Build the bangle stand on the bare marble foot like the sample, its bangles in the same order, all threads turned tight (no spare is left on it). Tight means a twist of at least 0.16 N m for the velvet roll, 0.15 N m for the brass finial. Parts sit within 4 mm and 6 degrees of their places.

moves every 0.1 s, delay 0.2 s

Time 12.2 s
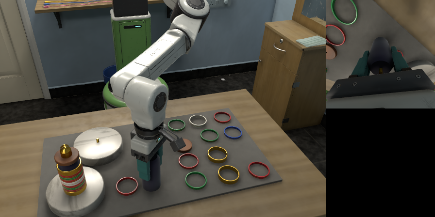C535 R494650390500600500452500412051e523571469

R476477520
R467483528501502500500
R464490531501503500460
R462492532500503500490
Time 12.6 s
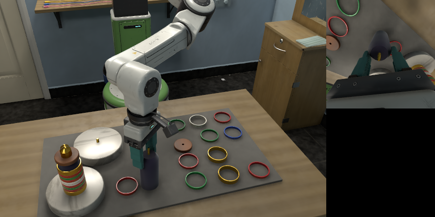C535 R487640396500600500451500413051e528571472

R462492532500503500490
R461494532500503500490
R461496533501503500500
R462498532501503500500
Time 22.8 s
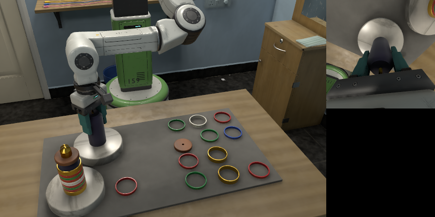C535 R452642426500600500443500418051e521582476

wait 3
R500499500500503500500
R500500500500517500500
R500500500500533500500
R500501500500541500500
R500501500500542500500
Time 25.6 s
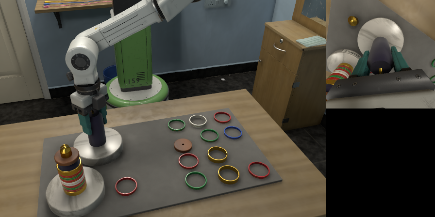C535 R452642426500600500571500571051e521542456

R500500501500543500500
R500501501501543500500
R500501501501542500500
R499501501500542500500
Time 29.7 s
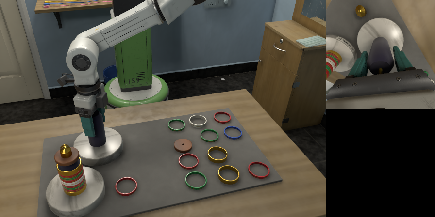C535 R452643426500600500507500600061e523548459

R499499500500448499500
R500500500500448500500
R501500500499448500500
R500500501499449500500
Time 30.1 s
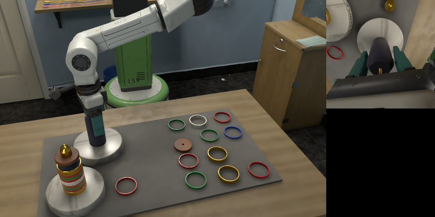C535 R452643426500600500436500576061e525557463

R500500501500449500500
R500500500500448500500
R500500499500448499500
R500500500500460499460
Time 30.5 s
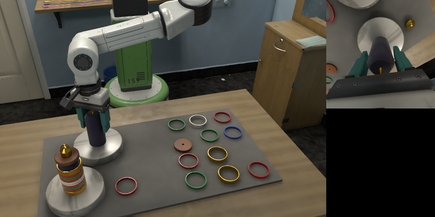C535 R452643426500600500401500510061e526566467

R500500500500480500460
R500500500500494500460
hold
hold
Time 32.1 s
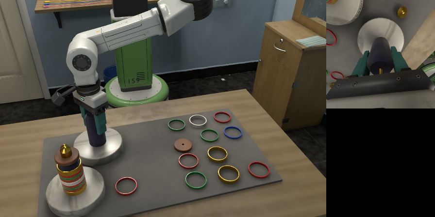C535 R452643426500600500432500573051e525559463

R501500501501553500500
R501500501501553500500
R501500501501553500500
R500500501501553500500
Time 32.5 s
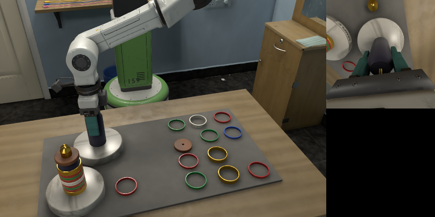C535 R452643426500600500502500600051e524550459

R500500501501553500500
R501500501500553500500
R501500501500553499500
R501500501500553499500
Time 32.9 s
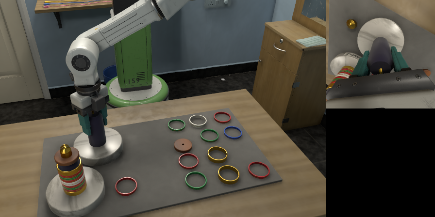C535 R452643426500600500579500562051e520541456

R501500501500553499500
R501500501500553499500
R501500501500553499500
R501500501500552499500e492490496
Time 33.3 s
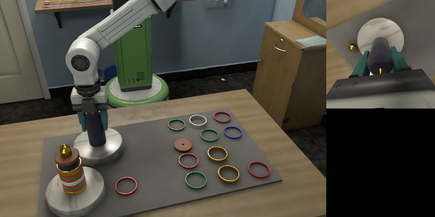C535 R452643426500600500599500488051e517534453

R501500501500552499500
R501500501500553499500
R501500501500553499500
R501500501500541499500
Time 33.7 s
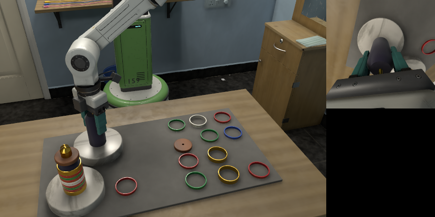C535 R452643426500600500562500422051e513529452

R501500501500520499500
hold
hold
R500500500500500500500
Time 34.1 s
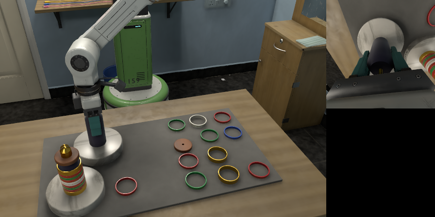C535 R452643426500600500529500404051e511527451

hold
hold
hold
R500500500500500500510
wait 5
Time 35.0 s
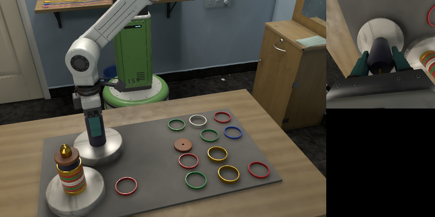C535 R452643426500600500529500404061e511527451

R500499500500498500500
R500499501500482500500
R501499501500462499500
R501500501500451499500e514520506
R500499500500448500500e519527509
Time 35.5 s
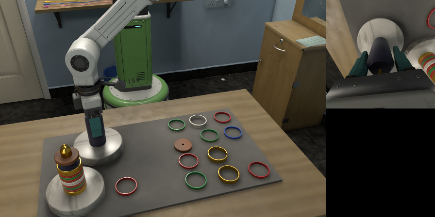C535 R452643426500600500539500408061e512527451

R500500500500447500500
R500500500499447500500
R499500500499448500500
R500499501500448500500
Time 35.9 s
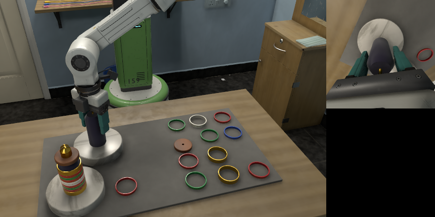C535 R452643426500600500595500468061e518537454

R500499500500447500500
R500500500500447500500
R500500500500447500500
R500499500500448500500e507520508
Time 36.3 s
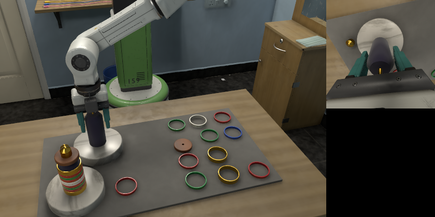C535 R452643426500600500594500535061e521542456

R500499500499448500500
R500499501499447500500
R500499501500447500500
R500500500500448500500
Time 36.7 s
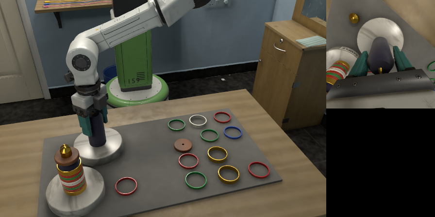C535 R452643426500600500542500591061e524550459

R500500499500448500500
R499500500500448500500
R500500501500447500500
R500499500500447500500e500524512
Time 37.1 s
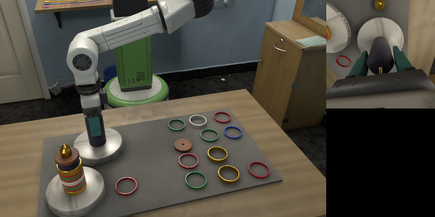C535 R452643426500600500457500590061e525560464

R500499500500448500500
R500500500500448499500
R500500501500448499500
R499500501499449500460
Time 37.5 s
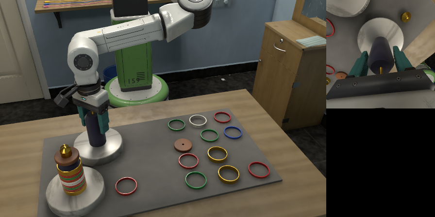C535 R452642426500600500406500534061e525569469

R500500500499465500460
R500500500500485500460
hold
hold
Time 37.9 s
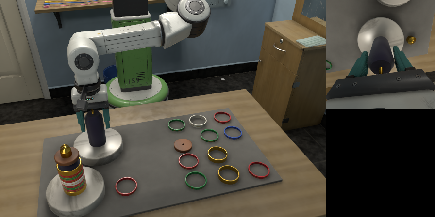C535 R452642426500600500403500475061e524576472

hold
hold
R500500500500500500460
R501500501500500500490
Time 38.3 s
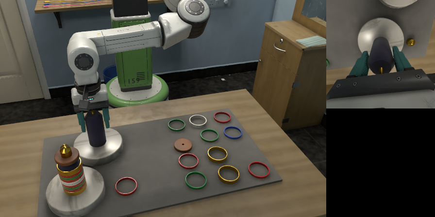C535 R452642426500600500403500474051e524576472

R501500501500500500490
R500500501500502500490
R500500501500518500500
R500500501500538500500
R501500501500550500500
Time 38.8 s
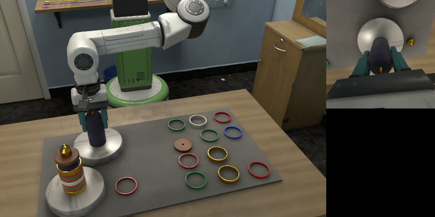C535 R452642426500600500403500478050e524574472

R501500501500553500500
R501500501500553500500e501480489
R500500501500552500500
R500500501500542500500
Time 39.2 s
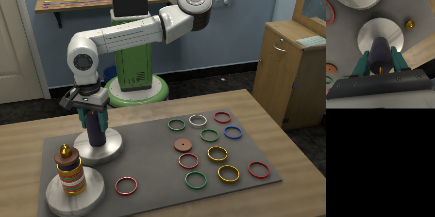C535 R452642426500600500412500547050e526565467

R500500501500529500500
R501500501500521500500
R501500501500518500500
R501500501500517500500
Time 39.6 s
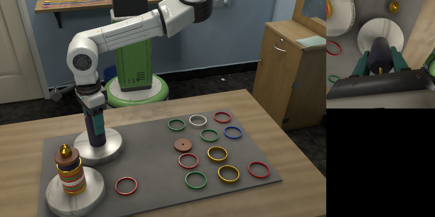C535 R452642426500600500449500586050e525559464

R500500501500519500500
R500500501500530500500
R500500501500543500500
R500500501500551500500
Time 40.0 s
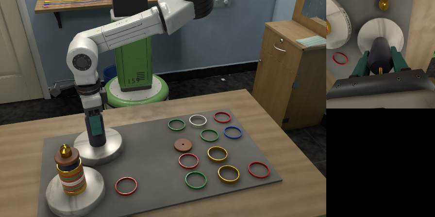C535 R452642426500600500470500595050e525557463

R501500501500553500500
R501500501500553500500e496483493
R501500501500553500500
R500500501500553500500
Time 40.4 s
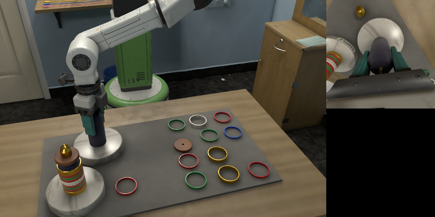C535 R452643426500600500546500589050e523548458

R500500501500553500500
R500500501500553500500
R501500501500553500500
R501500501500553500500e493487495
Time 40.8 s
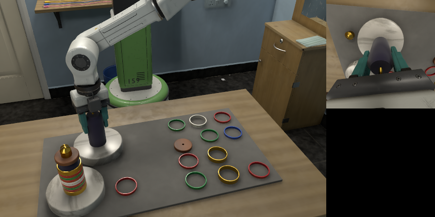C535 R452643426500600500595500531050e520540456

R501500501500553500500
R501500501500553500500
R501500501500553500500
R501500501500553500500
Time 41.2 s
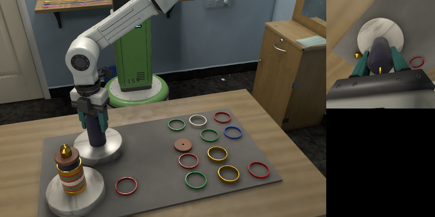C535 R452643426500600500589500455050e517534453

R501500501500552500500
R501500501500536500500
R501500501500515500500
hold
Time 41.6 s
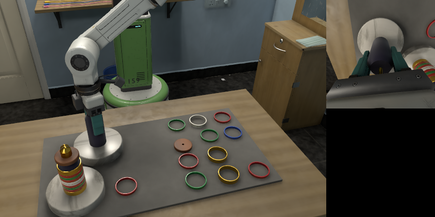C535 R452643426500600500535500406050e513529452

hold
R500500500
hold
hold
hold
R500500500500500500511
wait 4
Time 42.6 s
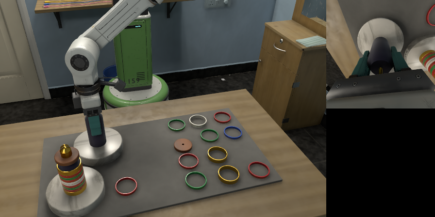C535 R452643426500600500529500404050e513529452

hold
R500499501500495500500
R500499501500476500500
R501500501500457500500
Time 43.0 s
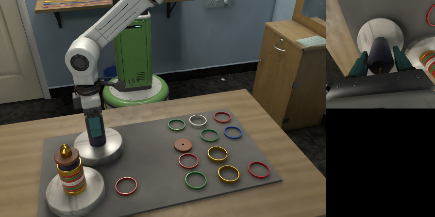C535 R452643426500600500531500405061e513529452

R501500500500449500500
R500499500500448500500
R499500500500447500500
R500500500500447500500
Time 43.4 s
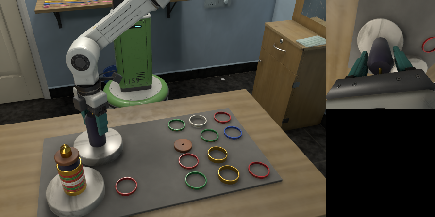C535 R452643426500600500585500447061e517534453

R500500500500448500500
R500500500500448500500
R500500500500447500500
R500499500500447500500e508518507
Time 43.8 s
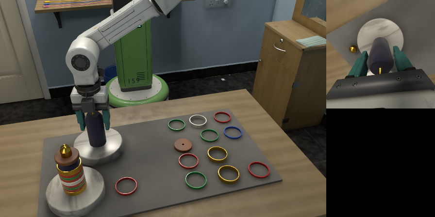C535 R452643426500600500598500522061e520540455

R500499501500448500500
R500500501500448500500
R500500500500447499500
R500500500500447499500
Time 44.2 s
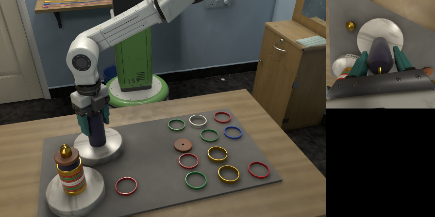C535 R452643426500600500554500584061e523547458

R500500500499448500500
R499500500499448500500e504522510
R500500501500447500500
R500500500500447500500
